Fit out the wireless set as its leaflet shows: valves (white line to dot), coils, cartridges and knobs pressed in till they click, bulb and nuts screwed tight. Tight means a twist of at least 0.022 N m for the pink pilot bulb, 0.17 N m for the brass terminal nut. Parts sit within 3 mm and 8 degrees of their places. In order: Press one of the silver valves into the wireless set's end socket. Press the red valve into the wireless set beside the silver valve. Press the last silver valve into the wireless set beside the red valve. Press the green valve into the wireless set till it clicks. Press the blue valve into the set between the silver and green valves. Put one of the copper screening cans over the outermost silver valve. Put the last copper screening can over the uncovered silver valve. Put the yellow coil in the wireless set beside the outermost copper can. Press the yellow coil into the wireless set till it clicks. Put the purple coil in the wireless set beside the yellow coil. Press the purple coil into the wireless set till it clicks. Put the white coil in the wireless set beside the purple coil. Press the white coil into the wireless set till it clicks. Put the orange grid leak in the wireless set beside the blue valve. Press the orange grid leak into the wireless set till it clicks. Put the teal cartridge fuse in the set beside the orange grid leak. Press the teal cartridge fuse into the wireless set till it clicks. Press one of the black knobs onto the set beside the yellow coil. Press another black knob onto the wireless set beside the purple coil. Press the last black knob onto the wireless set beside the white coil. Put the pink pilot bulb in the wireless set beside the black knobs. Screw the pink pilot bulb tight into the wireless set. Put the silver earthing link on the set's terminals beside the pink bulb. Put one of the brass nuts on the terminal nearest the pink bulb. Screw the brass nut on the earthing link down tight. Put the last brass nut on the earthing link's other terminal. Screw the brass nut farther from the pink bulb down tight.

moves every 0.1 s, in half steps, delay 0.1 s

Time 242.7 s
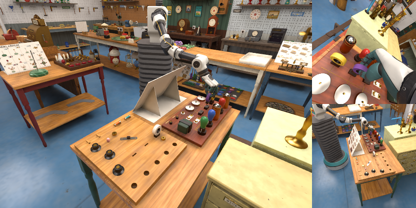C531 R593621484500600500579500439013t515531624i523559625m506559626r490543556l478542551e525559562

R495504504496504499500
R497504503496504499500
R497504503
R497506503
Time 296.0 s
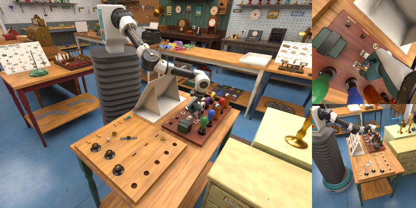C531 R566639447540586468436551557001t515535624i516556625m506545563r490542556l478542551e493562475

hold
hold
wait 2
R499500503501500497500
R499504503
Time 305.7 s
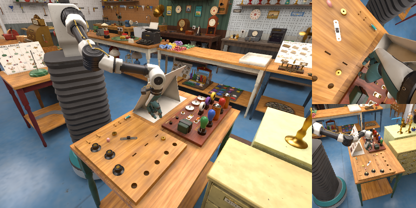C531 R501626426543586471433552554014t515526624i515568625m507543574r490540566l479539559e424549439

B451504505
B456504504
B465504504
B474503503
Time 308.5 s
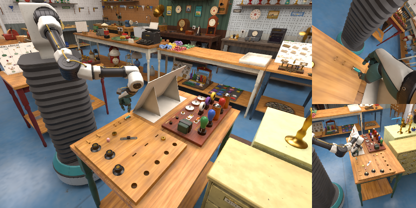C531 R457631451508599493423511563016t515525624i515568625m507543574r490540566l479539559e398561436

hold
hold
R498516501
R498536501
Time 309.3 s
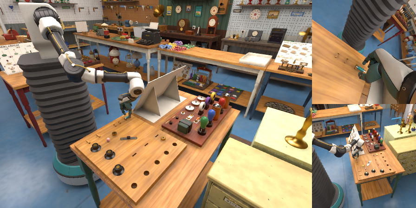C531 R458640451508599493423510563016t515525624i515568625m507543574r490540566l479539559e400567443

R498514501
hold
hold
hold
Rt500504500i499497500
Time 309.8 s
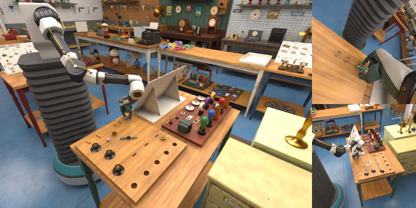C531 R458644451508599493423510563016t515525624i515568625m507543574r490540566l479539559e401569446

hold
Rt500504500i500497500
Rt500503500i500496500
Rt500503500
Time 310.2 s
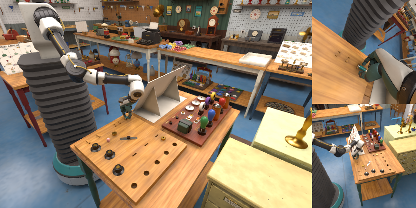C531 R458644451508599493423511563010t515529624i515566625m507543574r490540566l479539559e401569446

Rt500503500i500496500
Rt500503500i500496500
Rt500503500i500496500
Rt500503500i501496500
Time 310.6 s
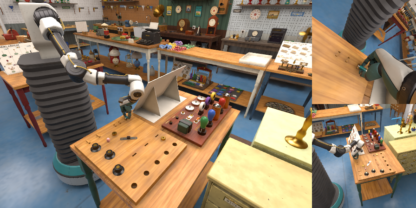C531 R458644451508599493423511563004t515533624i515561625m507543574r490540566l479539559e400569446

Rt500503500i501496500
Rt500504500i500501500
Rt500503499i500496499r500500499
Rt501506498i501492497m500500498r500500497l500500498
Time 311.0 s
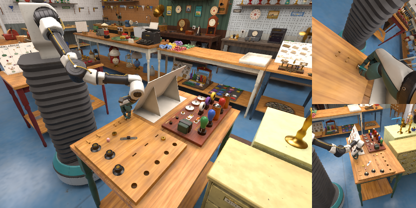C531 R458643451508599493423511563001t515535624i516560626m507543574r490540566l479539559e400569446

Rt501509497i502487496m500500497
Ri502489496m500500497r500500497l501500497
Rt501510497m500500497r500500497
R498482501m500500497r500500497l501500497
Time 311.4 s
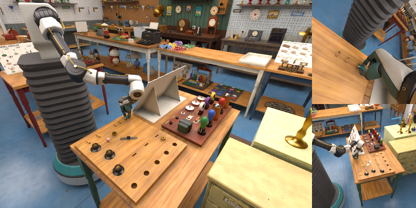C531 R458644451508599493423510563000t515536624i516558625m507544571r491540563l479539557e400569446

R499458498499500498500m500500497r500500497
R507442483496500495500m500500497r500500497l500500498
R520446458492500490500
R529460435489502487500m500500497r499501498l500501498
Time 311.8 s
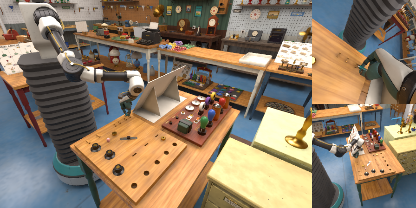C531 R459636448510599491423513562000t515535624i516557625m507544567r491540559l479539554e399565441

R534470425486502484500
R533478428486500484500m500500497r499501498
R529480435489500485500m500501498r500501499l500501499
R521484455492502488500
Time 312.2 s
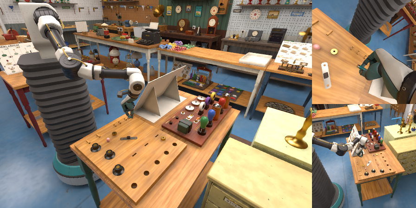C531 R466631434520596483426527561000t515535624i516557625m507544564r490540557l479540552e401559436

R509490478
R501496496497500499500t501511496m500500499r500501499l500501499
hold
hold
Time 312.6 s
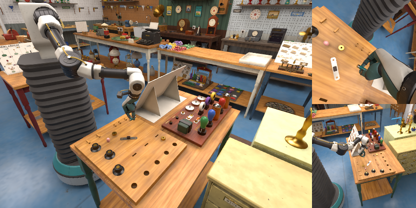C531 R469630429524595480427531561001t515536624i516557625m507545563r490541556l478542551e401557435

R497496503r499502499
B503499500
B509498500
B515496500
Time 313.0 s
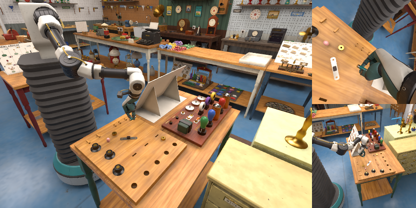C531 R469630429524595480427531561000t515536624i516558625m507545563r490543556l478542551e402557436

B521495499
B527493499
B533492500
B538491500
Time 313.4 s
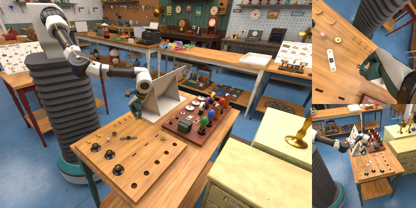C531 R479630432524595480427531561000t515536624i516558625m507545563r490543556l478542551e411558438

B541490499
B545488499
B548488500
B550488500
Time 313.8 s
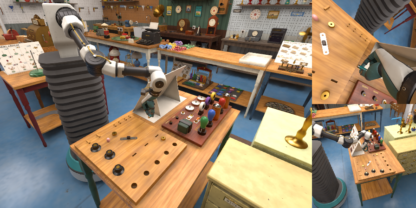C531 R498630437524595480427531561000t515536624i516558625m507545563r490543556l478542551e428557443

B550487499
B551487499
B550488499
B548488500
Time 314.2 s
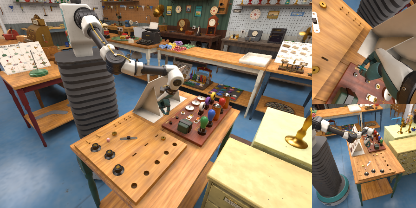C531 R520630443524595480427531561000t515536624i516558625m507545563r490543556l478542551e450557449

B546488500
B544489499
B541490499
B536491500
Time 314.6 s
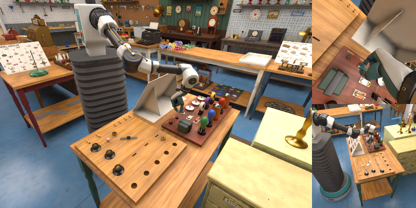C531 R539630449523595480427531561000t515536624i516558625m507545563r490543556l478542551e470557455

B532492500
B526493499
B520495499
B514496500
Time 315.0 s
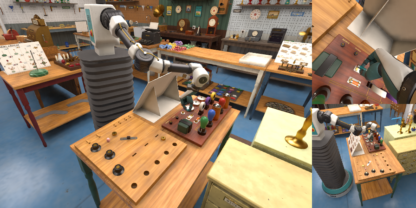C531 R553630452523595480427531561000t515536624i516558625m507545563r490543556l478542551e484557459

B507498500
hold
Rt502511497
hold
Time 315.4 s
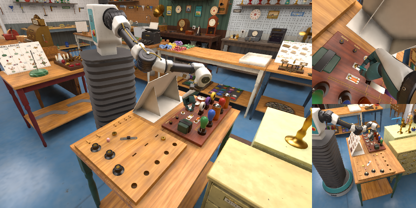C531 R555630453523595480427531561000t515536624i516558625m507545563r490543556l478542551e487557460

hold
hold
R501514508
R502528512502500499500
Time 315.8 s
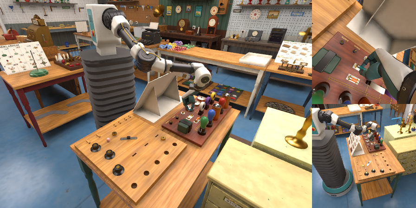C531 R555630453524595480427531561000t516536624i516558625m507545563r490543556l478542551e487557460

R502532512
R503524509
R500512506
hold
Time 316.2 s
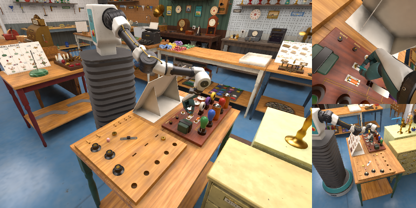C531 R556637455524595481428530562000t516536624i516558625m507545563r490543556l478542551e490562466

hold
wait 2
R497498503
R497502503
R499506503501500497500
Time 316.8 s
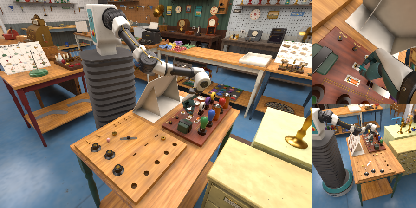C531 R556637455524595480428531562000t516536624i516558625m507545563r490543556l478542551e490562467

R499506503
R499506503502498499500
R499506503
R499506503
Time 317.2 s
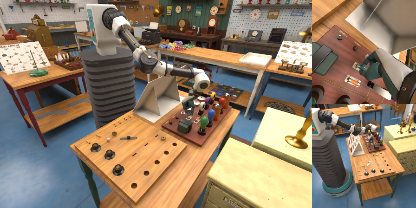C531 R556639455525595481427531562000t516536624i516558625m507545563r490543556l478542551e490563468

R497506503
R497506503499500498500
R496506501
R496504501
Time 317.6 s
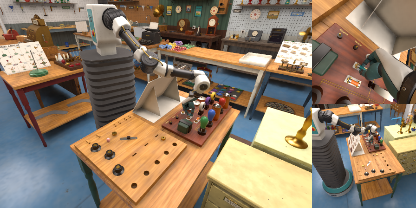C531 R556641455525595482427531561000t515536624i516558625m507545563r490543556l478542551e491564470

R496496501
hold
hold
hold
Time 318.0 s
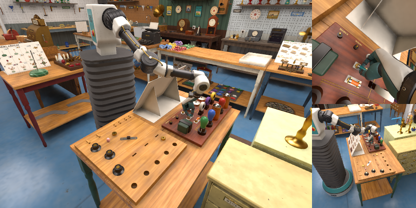C531 R556642455525595482427531561001t516536624i516557625m507545563r490543556l478542551e491564470

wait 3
R496498501t503519493i503483494m500500501r500500501l500500501
R496502501t504527488i504476489
R496506501i504475489
R494508502t504527488i504475488
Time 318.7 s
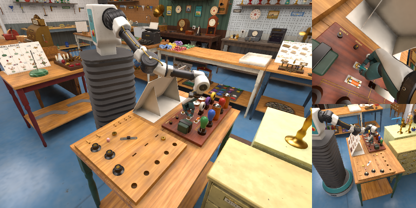C531 R556642455525595482427531561000t516536624i517557625m507545563r490543556l478542551e491564470

R494510502i504474488m500500499r500500499l501500499
R494512502i505475488
R497514503
R496518501
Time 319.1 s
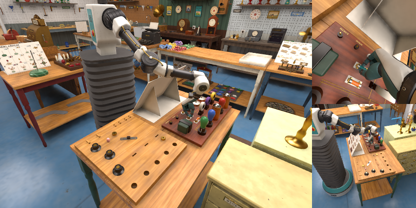C531 R556642455525595482427531561000t516536624i516556625m507545563r490543556l478542551e492564471

R498496501t503527488i505475488
R498496501
hold
hold
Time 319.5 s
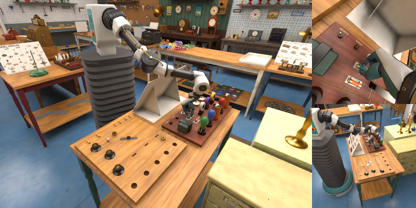C531 R556642455525595482427531561000t515536624i516557625m507545563r490543556l478542551e492564471

hold
hold
R497496503
hold
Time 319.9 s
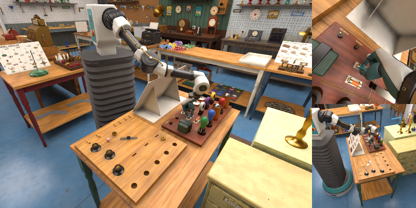C531 R556642455525595482427531561000t515536624i516557625m507545563r490543556l478542551e492564471

Rt503526489i505474487
hold
hold
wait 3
Rt502519493i503481492
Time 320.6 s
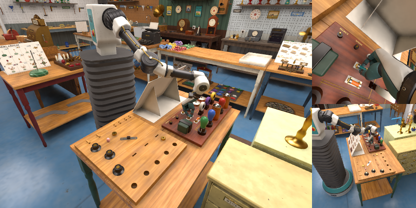C531 R556642455525595482427531561000t516536624i516557625m507545562r490543556l478542551e492564471

Rt501506498i501494498
Rt500499500i500501500
Rt500497500i500503500
R496498501t500497500i500504500
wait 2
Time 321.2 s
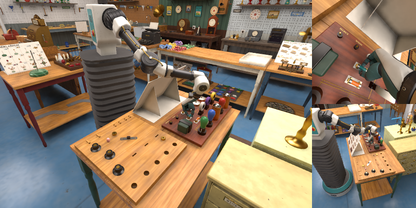C531 R556642455525595482427531561005t516532624i516558624m507545562r490543556l478542551e492564471

Ri499504501
hold
Ri499505501
R496494501
R497488503i499506501
R497480503
R499476503t500499500i500501500m500500502r500499502l500499501
R499476503i500499500m500499507r500498506l501498505
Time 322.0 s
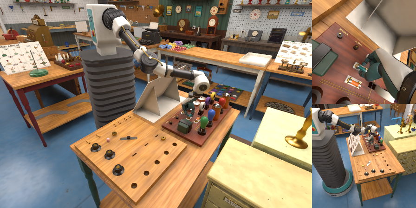C531 R556641455525595482427531561008t516532624i515564625m507545562r490543556l478542551e491564469

Rm499499505r500499505l500499504
R496490501m499500507r500499503l501498504
Ri500499500r500500502l501498503
Rm500500505r500500502l501499503
